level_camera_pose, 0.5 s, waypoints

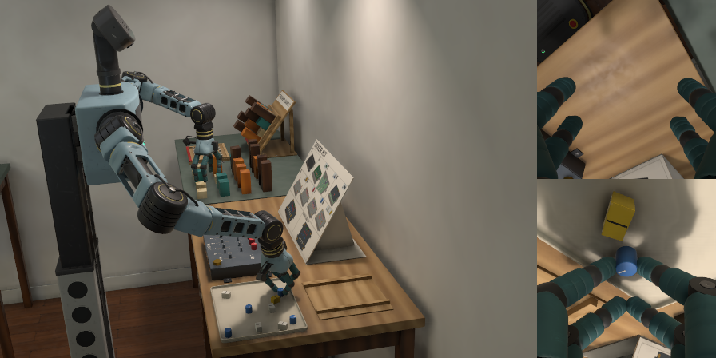R 3 873 1549, 17 94 30, -86 0 51, 13, tips 19 -14 131, 19 15 131, -19 7 128, -19 -7 128. L -252 746 2149, 0 100 0, 44 0 90, 80, tips 19 48 131, 19 -48 131, -19 -47 131, -19 47 131. Base. Camera 902, -2 34 94, 100 4 0
R501718637517594530414500551013t500500500i500500500m500500500r500500500 L437686787500600500544500590080t500500500i500500500m500500500r500500500 B500500500

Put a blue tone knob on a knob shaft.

R500714638517594530414500551000t500512496i500483493m500493497r500507497
